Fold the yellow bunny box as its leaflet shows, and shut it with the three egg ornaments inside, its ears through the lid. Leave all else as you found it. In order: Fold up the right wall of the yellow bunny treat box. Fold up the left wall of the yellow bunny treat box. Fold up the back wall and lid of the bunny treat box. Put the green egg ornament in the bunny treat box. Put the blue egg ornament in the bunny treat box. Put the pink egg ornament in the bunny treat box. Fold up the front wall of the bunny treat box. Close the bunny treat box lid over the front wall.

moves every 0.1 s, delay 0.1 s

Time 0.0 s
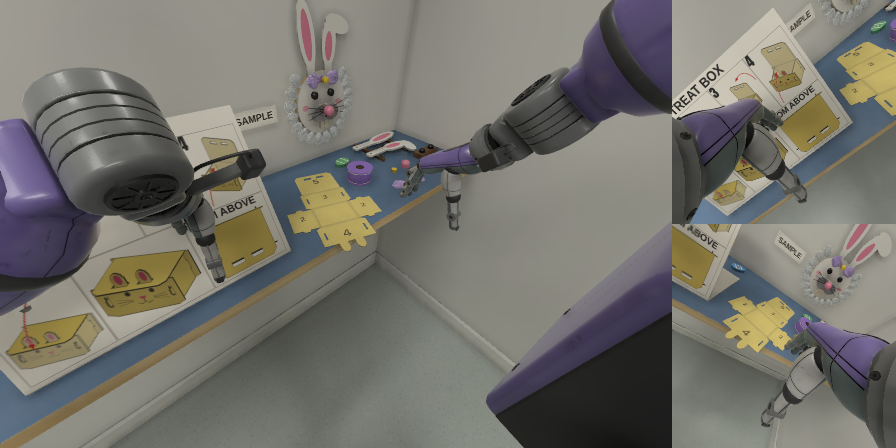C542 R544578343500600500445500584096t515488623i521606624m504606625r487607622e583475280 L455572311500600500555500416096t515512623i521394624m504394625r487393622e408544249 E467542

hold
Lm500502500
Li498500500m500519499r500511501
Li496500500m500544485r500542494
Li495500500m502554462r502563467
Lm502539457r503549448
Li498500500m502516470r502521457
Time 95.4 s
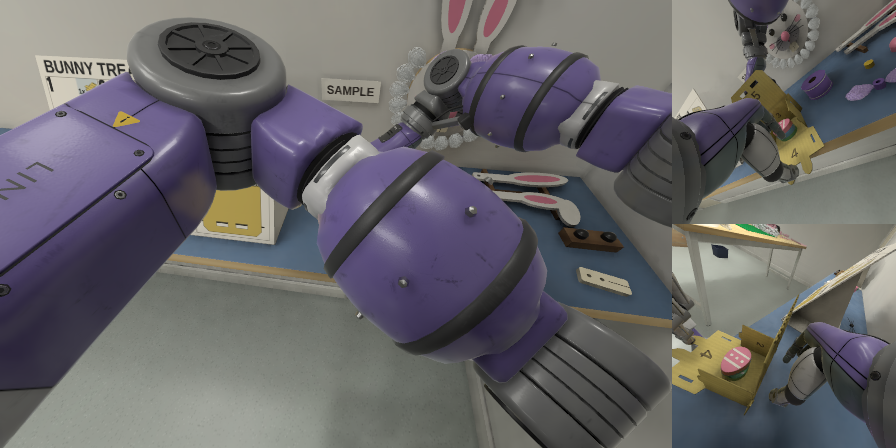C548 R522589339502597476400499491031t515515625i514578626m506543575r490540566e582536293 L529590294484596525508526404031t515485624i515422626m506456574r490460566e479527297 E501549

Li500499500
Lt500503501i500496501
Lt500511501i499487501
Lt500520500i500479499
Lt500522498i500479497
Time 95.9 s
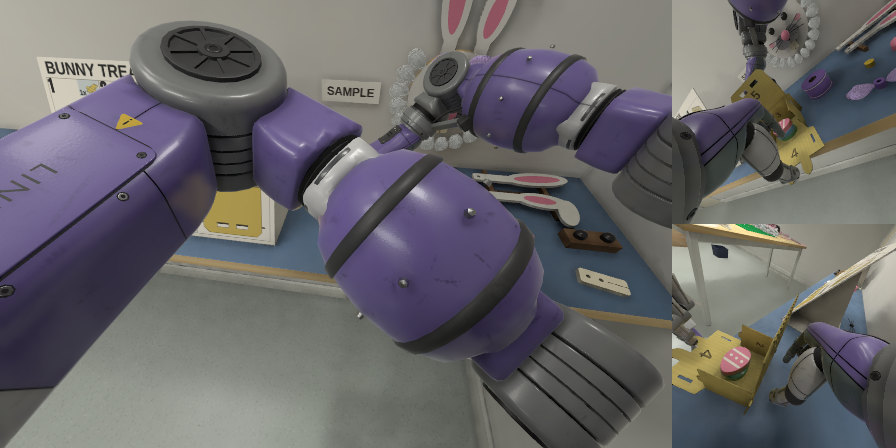C548 R522589339502597476400500491031t515515625i514578626m506543575r490540566e582537293 L529590294484596524508526404039t515489625i515416627m506456574r490460566e479527297 E501549

Lt501516497
Lt500508498
hold
Lt500501500
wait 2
L500502500t500490502i500509502
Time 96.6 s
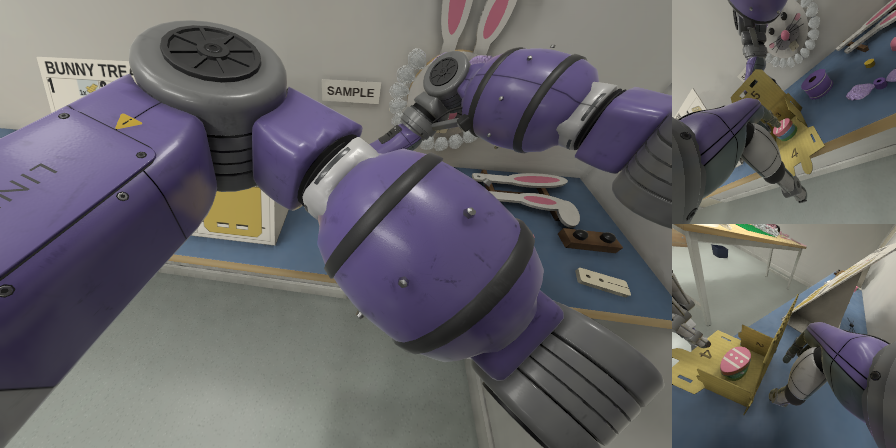C548 R522589339502597476400500491031t515515625i514578626m506543575r490540566e582537293 L529590294484596524508526404072t515512623i515395624m506456574r490460566e479527297 E501549

L500504500t500485502i500515502
L500505500t500485499i500516497
L500506500t500489494i500511492
L500506500t500490487i501510485
L500506500t501490485i501507488
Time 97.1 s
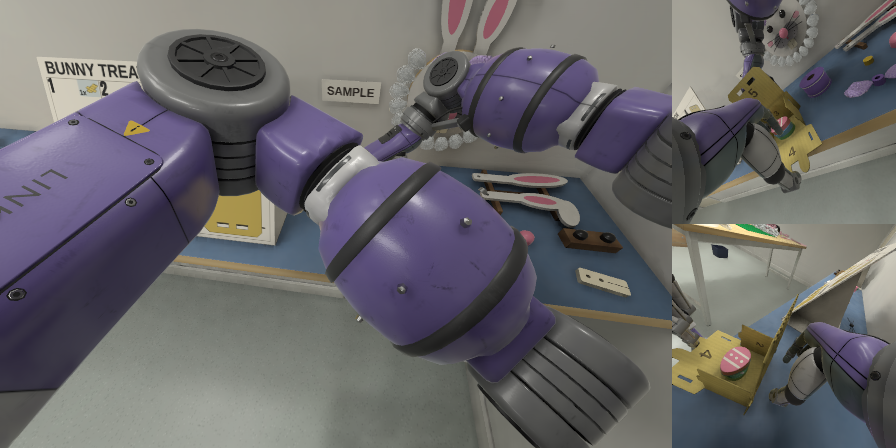C548 R522589339502597476400500491031t515515625i514578626m506543575r490540566e582537293 L529593294484596524508526404042t515493621i515416619m506456574r490460566e479529297 E501549

L500505500t500495491
L500505500i500499500e499507501
L500506500t500497499i500502500m500500499r500500499e499509501
L500506500t500498498i500501498m500500501r500500501
L500505500t500498499i500502499m500501500r500499500
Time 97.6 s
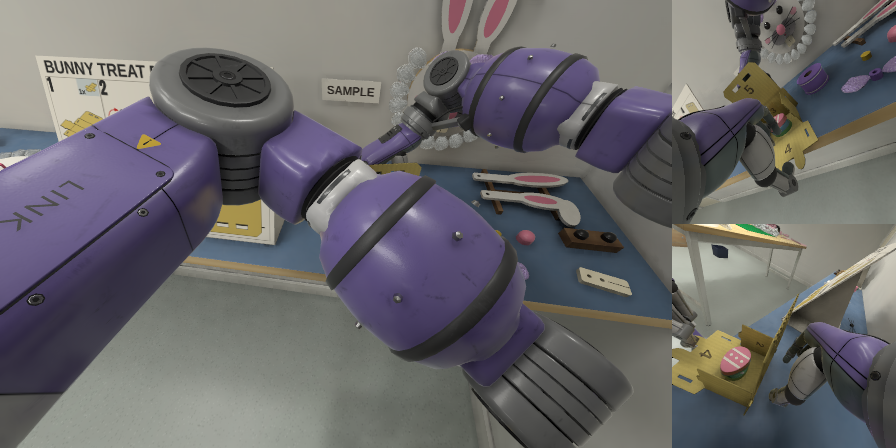C549 R522589338502597476400500491031t515515625i514578626m506543575r490540566e582536293 L529595294484596524508526404031t516484609i516422610m506456574r490460565e480531297 E501549

L500506500t500496499i500504499m500500498r500499498
L500506500t500501500i500500499m500499500r501500500
L500505500t500498500i500502499m500500499r500500499
Lt501502499i500498499m500500502r500501501
hold
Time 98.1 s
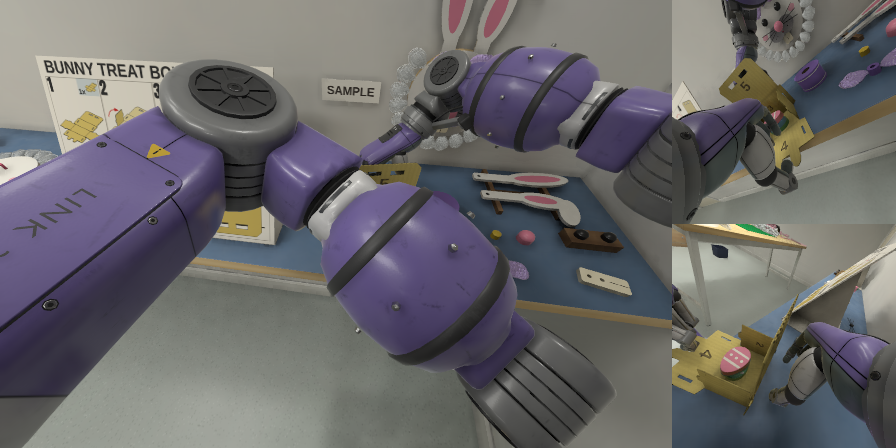C549 R522589339502597476400500491031t515515625i514578626m506543575r490540566e582536293 L529598294484596524508526404027t515482608i516424608m506456573r490459565e480533296 E501549

Lt500502499m500500501r500500501
hold
R500500499 L500501500
R501500495 L500507500e499511500
R502501492500500499500 L500514499e499516500
R502501491 L500515500e500516499
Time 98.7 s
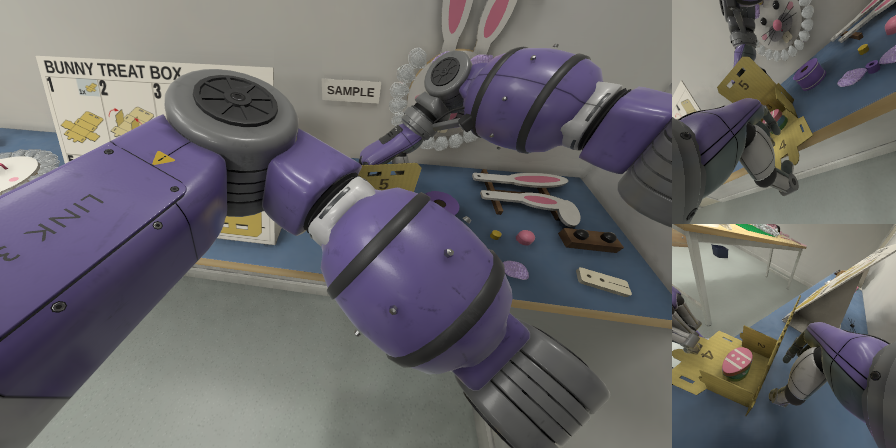C548 R522589337502597476400500491031t515515625i514578626m506543575r490540566e582536293 L529600294484596524508526404029t516484607i516422608m506456574r490460566e480535297 E501549

R501500493 L501512502e500512499
R501500496 L500507505e496508501
R500501498 L499502507e493507502
L499500508e492506502
R500500499 L499499507e493504502
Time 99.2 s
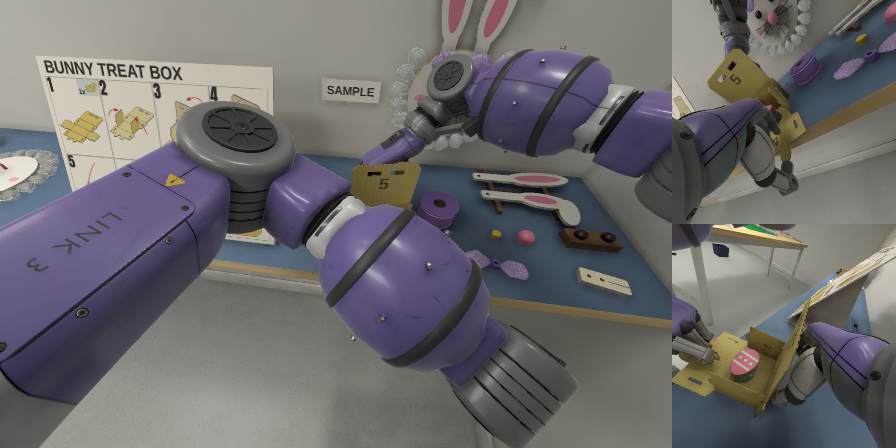C549 R522590335503597476400500491031t515515625i514578626m506543575r490540566e585536291 L529604296484596524508526404030t516484607i516422608m506456574r490460566e478541297 E501549

L500497504499500499500e493503502
Rt501500500 L500494503498500499500
Rt502500500i501500500 L500491503496500500500
L500488504493500500500e489499503
Ri501499500 L499485506491500499500e483502504
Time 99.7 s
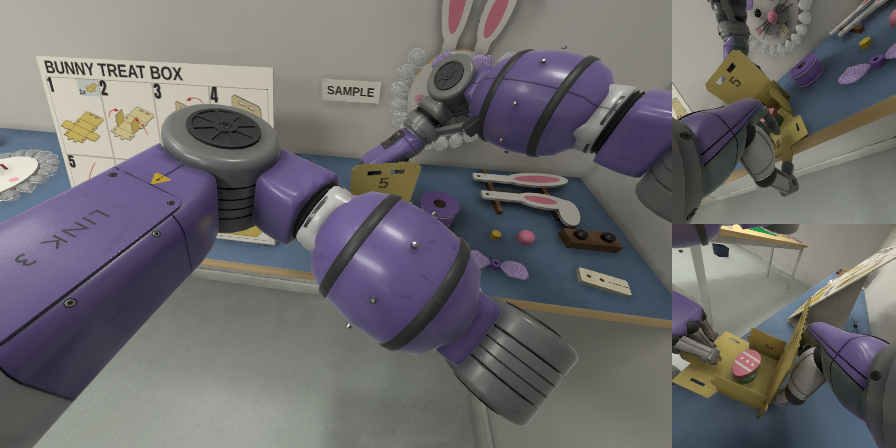C548 R523589335502597476400500491031t514515624i515579626m506543575r490540566e586536291 L529601298484597520508521403030t516485607i516422608m506456574r490460566e475542298 E501549

L498483509490500499500t500499500e483499504
Rt503500500 L498481512493499499500
L499480515496499500500
L499480517
Rt503500500i501499499 L498482519500500500500
